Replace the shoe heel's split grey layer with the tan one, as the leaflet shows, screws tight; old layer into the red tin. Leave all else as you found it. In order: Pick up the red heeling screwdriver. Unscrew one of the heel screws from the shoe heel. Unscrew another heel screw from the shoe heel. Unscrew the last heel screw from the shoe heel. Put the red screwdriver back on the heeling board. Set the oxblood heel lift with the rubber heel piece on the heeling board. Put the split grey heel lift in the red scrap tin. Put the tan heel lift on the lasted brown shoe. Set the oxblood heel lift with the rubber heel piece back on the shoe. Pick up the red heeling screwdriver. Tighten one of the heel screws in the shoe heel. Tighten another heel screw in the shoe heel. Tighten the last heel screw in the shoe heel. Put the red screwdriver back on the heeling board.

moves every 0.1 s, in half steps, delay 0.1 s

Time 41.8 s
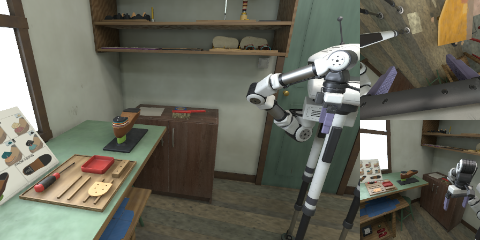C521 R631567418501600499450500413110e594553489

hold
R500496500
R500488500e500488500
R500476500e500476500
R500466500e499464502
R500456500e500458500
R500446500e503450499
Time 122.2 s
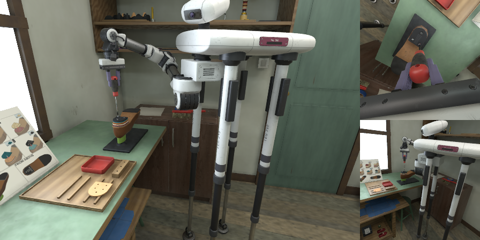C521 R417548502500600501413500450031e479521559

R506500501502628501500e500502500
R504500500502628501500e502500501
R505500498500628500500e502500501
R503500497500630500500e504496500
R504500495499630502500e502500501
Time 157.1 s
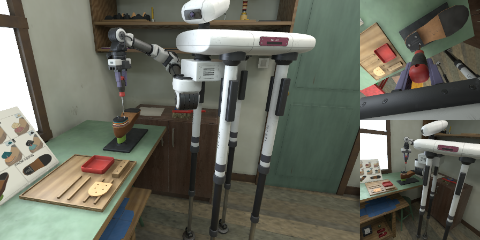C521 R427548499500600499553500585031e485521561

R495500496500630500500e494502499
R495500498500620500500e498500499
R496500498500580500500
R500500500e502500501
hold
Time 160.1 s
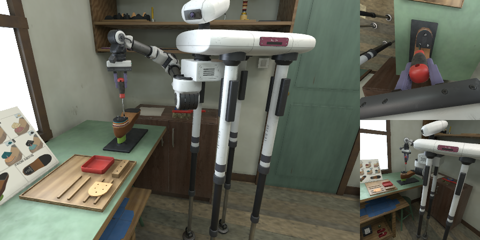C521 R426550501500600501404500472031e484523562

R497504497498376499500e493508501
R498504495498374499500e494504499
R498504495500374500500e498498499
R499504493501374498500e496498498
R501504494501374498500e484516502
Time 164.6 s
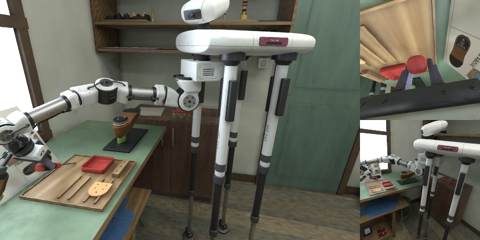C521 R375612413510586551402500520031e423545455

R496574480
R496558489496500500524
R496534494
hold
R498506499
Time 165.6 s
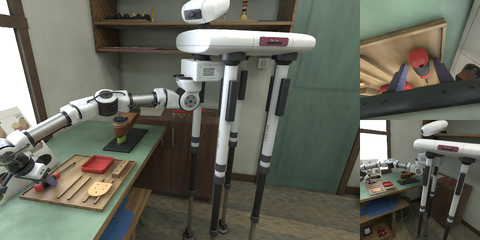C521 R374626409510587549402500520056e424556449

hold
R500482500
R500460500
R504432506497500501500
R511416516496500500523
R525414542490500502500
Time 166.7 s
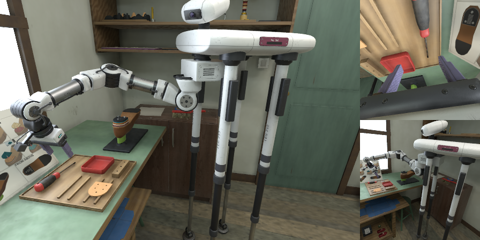C521 R385601426506593537402499519079e422531484

R568456603478500501500e548482666
R565456604475500502500e557510668
R565456604475500502500e569518660
R565458605475500502500
R564462607478500501500
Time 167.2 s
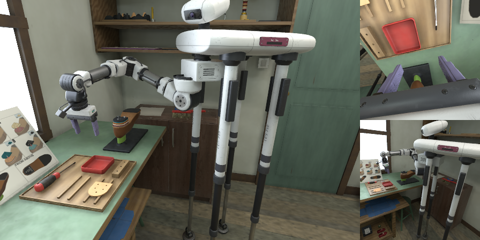C521 R401590452502599516402499518079e435527526

R560470610480500500500
R555486617485500500500
R550502619489500500500
R542514613494500499500e618522579
R531520597
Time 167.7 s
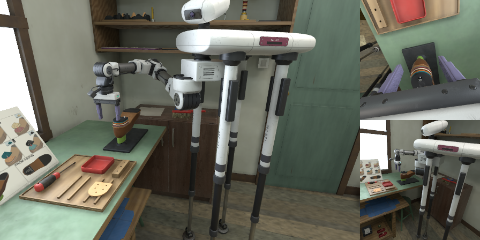C521 R416584480500600501402500518079e463532556

R520518573
R512514547
R505508522
R503504508
hold
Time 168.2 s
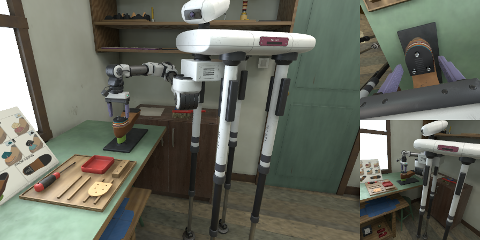C521 R421588496500600500402500518079e480536565

hold
hold
R500510500
R500520500497502501500
R500532500
R502534501497502501500
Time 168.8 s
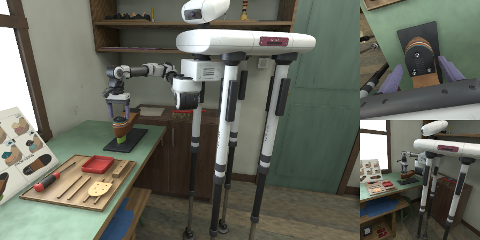C521 R421590496500600499402500518079e480537566

R502532501497500501500
R500522500
R500512500499500502500
R500504500
hold
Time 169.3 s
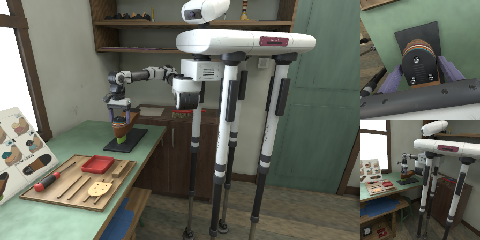C521 R421597497499600498402500519079e481541567

R500500500500500500484
hold
hold
hold
hold
hold
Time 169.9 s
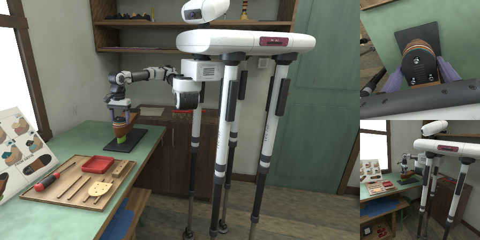C521 R421597497499600498402499519068e481541567

hold
R500496500
R500494500
R500494500
hold
hold
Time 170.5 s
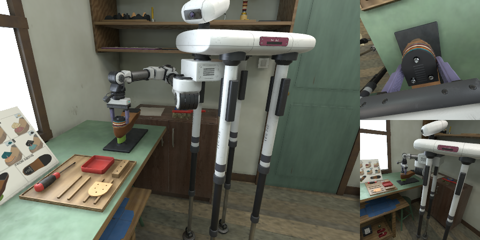C521 R421596497499600498402499519068e481540567

hold
R500494500
R500486500
R499478502
R499474502
R500474500
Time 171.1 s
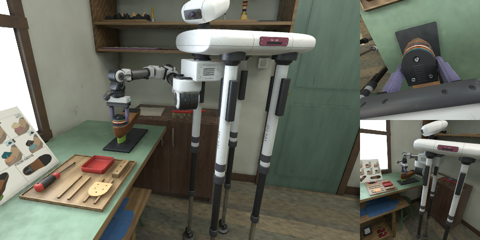C521 R421593497499600498402499519068e481539567

R500474500
R500472496
R498468484
R493476457
R485488430
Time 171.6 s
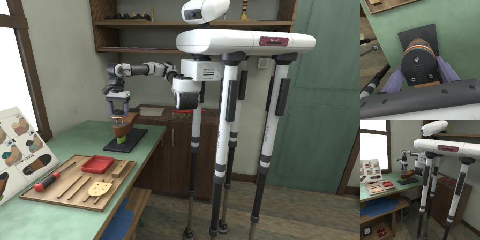C521 R421586495499600498402499519068e481536566

R479500401
R476508382
R475518370
R474530372500500500500
R472542376
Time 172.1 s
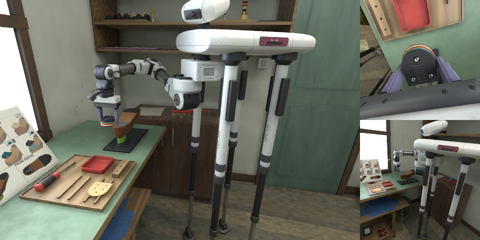C521 R416588468500600498402500519068e458530553

R472554380
R472562382502500501500
R472564382
R471564384
R472566387
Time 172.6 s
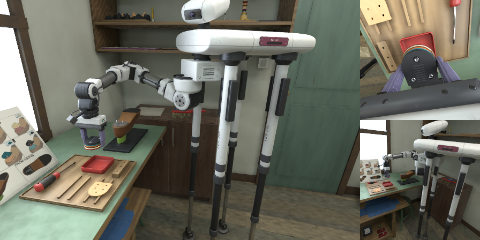C521 R409602438500600500402500519068e434533527

R477566404
R482566426500500500500
R487556459
R495544482
R497524497499500502500
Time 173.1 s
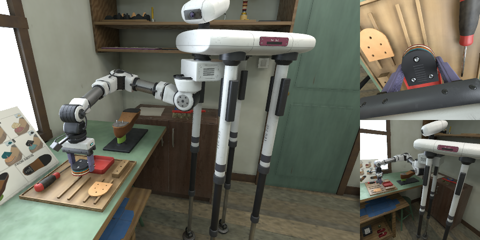C521 R404617419500600500402500519068e422542506

hold
hold
hold
R499512502
R499524502
R499532502
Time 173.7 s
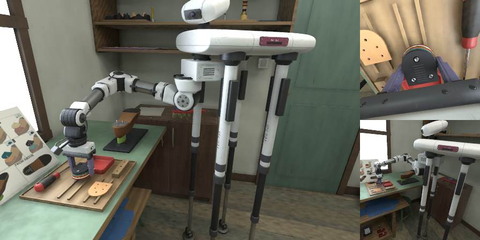C521 R404621419500600500402500519068e422544506

R500528500502500501511
R500518500
R500506500
hold
hold
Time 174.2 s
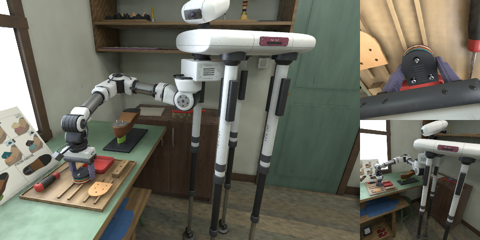C521 R404626419500600501402500519072e421546505

hold
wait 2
R500484500
R500464500
R501442503
R502434510
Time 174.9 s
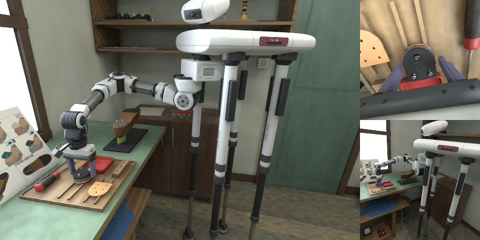C521 R404621419500600500402500519079e422545505

R508438530498500499500
R514448557
R520452583
R523448600
R526446608498500499500
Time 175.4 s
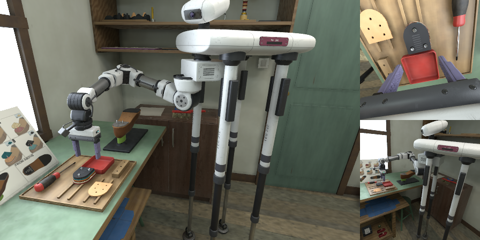C521 R406608429499600500402500519079e427536517

R527444611
R528444613498500499500
R528446613
R527452615e594494593
R527462617e599504588
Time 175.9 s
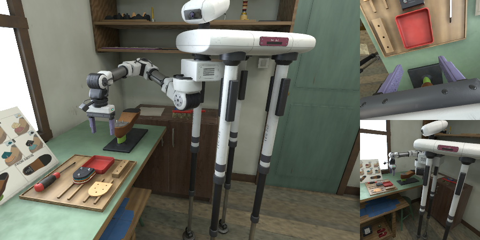C521 R414593460499600498402499519079e447529542

R526476623
R524488622
R521500610498500499500
R518506593
R514508567
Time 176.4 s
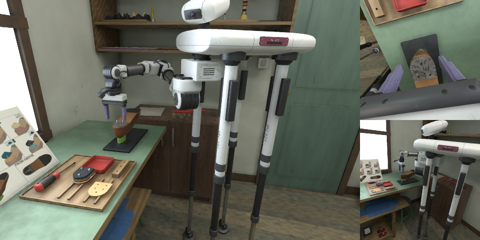C521 R420589489499600497402499519079e473533562

R508506545
R504504521
hold
hold
R499516502
R499532502502500501500
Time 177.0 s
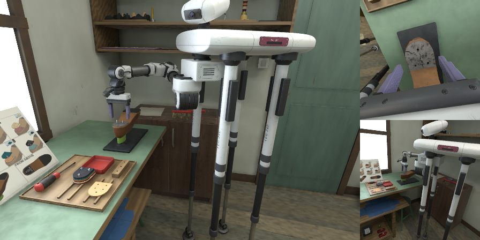C521 R422590497499600497402500519079e482536566

R500540500
R499536497
R501524498
hold
R500500500
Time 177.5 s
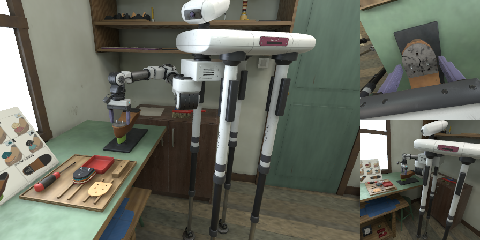C521 R421598497499600498402499519079e481539567

R500498500500500500486
hold
R500500500
hold
hold
hold
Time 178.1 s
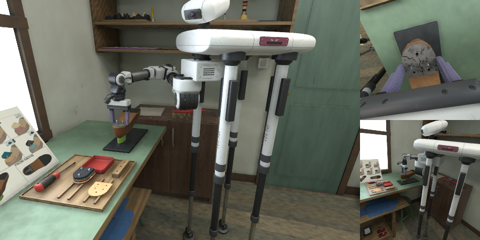C521 R421598497499600498402499519070e481539567

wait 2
R500490500
R500482500
R499474502
R499474502
R500474500
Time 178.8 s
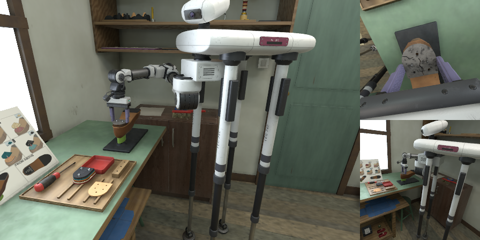C521 R421594497499600498402499519070e482538566

R501476498
R498476490
R495478476
R489486447
R484496418
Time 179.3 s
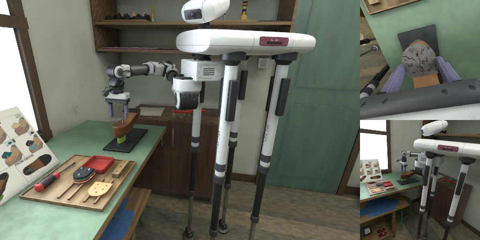C521 R421588494499600498402499519070e480534565

R479506390
R477516376
R476534373500502500500
R477554380502504501500
R477574389502504501500
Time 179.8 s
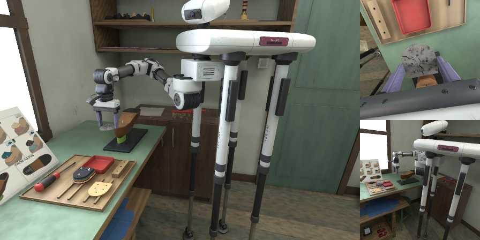C521 R415592465500600499402500520070e456530551

R479586399502504501500
R482590418500504500500
R486584437500502500500
R494568464500502500500
R498548484
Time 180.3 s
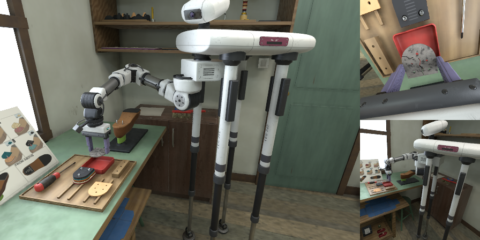C521 R411613444500600501403500522070e435536531

R499524497
hold
hold
hold
R499508497500496500500
R497518497500492500500
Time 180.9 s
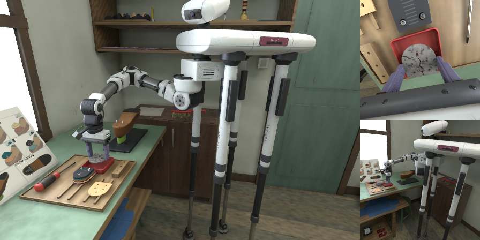C521 R411617443500600500403500523070e433539529

R497530497500492500500
R499536497
R500536500
R500528500500500500510
R500518500500500500507
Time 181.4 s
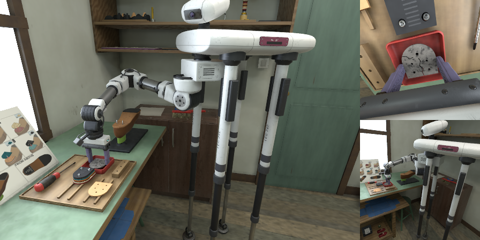C521 R410624443500600500402500519070e431543528

hold
hold
hold
hold
hold
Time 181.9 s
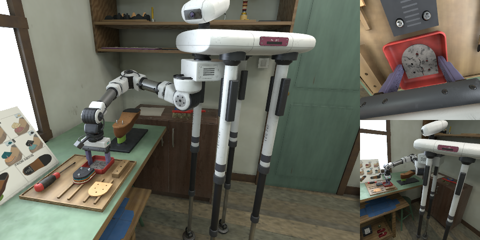C521 R410627443500600500402500519077e431544527

hold
R500482500
R500462500
R501442498
R504436491500500500503
R512448468
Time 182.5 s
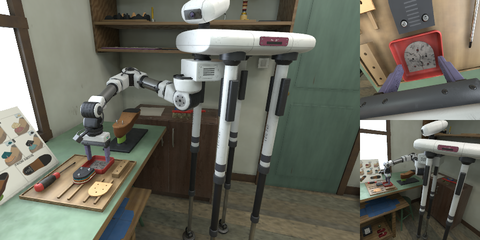C521 R411618442500600500402500519077e432541528

R522470442
R534488410
R543496390
R547500381
R546502382
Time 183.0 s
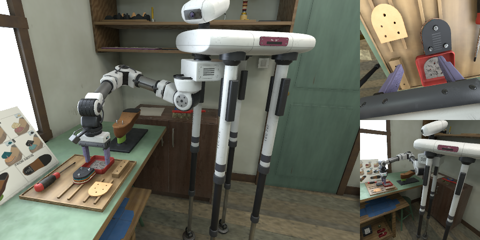C521 R418613423500600501402500519078e426537514

R540506400
R531512422
R519522454
R508528477
R501522494
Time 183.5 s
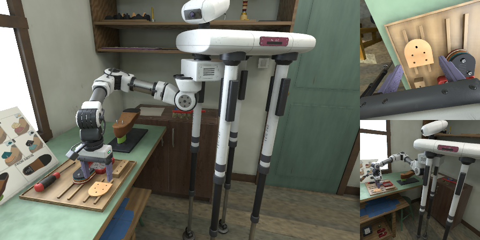C521 R426616403500600501402500519080e420539491

R501508498498498499500
hold
hold
hold
R500510500
R500522500
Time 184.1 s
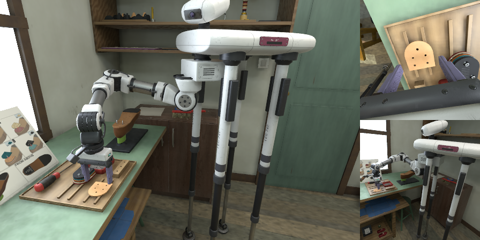C521 R426618402501600500402500518080e420540491

R502532501
R502534501
R502530501
R500524500500502500500
hold
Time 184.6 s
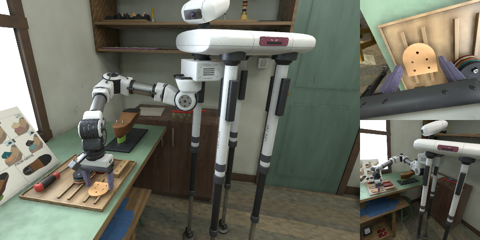C521 R426625403501600500402501518080e419544490

R500504500
hold
R500500500500500500485
hold
hold
hold
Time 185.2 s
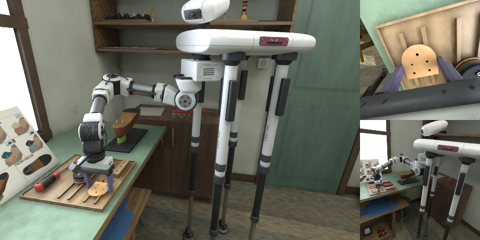C521 R426626402501600500402501519070e419545490

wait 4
R500480500
R498460504
R496438518
R495430541
R489432574e522466584
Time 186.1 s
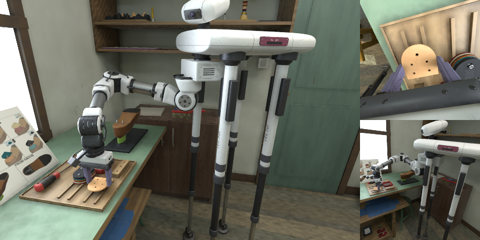C521 R426619404501600500402501519070e420541492

R484442605500500500500e532472611
R481450621e543476629
R481450627499500502500
R481450627
R481450627500500500500
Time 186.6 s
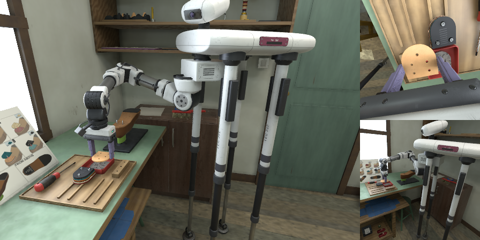C521 R422604429499600499402500519070e429533519

R480452629
R482452630498500499500
R487458632
R493466633
R504478633
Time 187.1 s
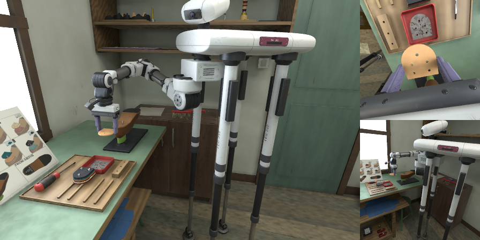C521 R418592461499600497402499519070e451531547

R511486632
R518494617500500500500
R518500598
R513510565
R505516537
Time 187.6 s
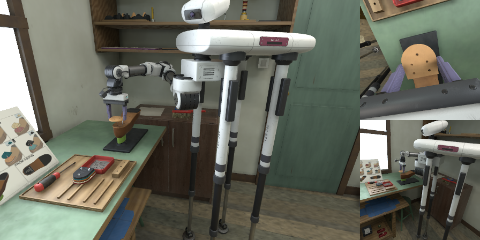C521 R421589492498600497402499519070e478535564

R502512516
hold
R500500500
hold
hold
R500502500
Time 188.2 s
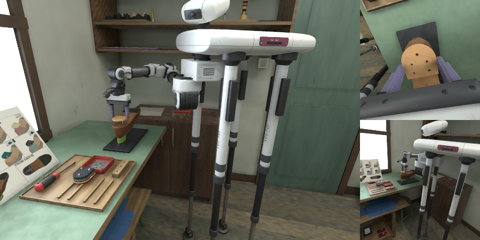C521 R422591497499600498402499519070e482537566

R500504500499500502500
R500506500
R500506500
R500506500
R500508500
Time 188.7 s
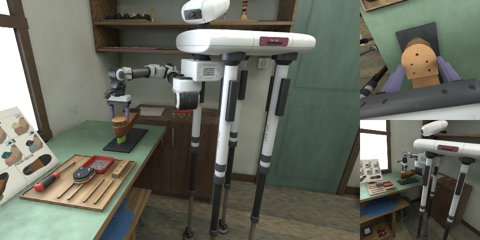C521 R421592497498600497402498519070e482538567

R500508500
R500508500
R498508499
R498510499
R500510500
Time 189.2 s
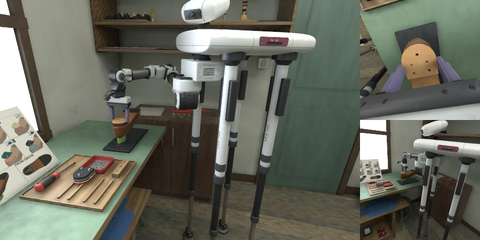C521 R421594497498600497402498519070e482539567

R501510498
R500512500
R500512500
R500510500
R500508500
